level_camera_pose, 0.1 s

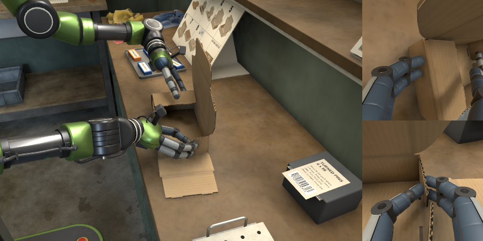R 21 517 587, 90 43 8, 12 -7 -99, 0, tips 0 -5 144, 12 10 147, -12 10 147. L -5 497 809, 48 73 -48, -14 -47 -87, 71, tips 0 81 143, 12 -6 146, -12 -8 147. Base. Camera 554, 0 60 80, 100 0 0
R505629397590543508512493401000t500500500i500500500m500500500 L499624452548573452486453413071t500500500i500500500m500500500 B500500500

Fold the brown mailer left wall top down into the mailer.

R506629397591541507511491401000t500509496i500489495m500489496 L499624452548573452486453413052t500481505i500503499
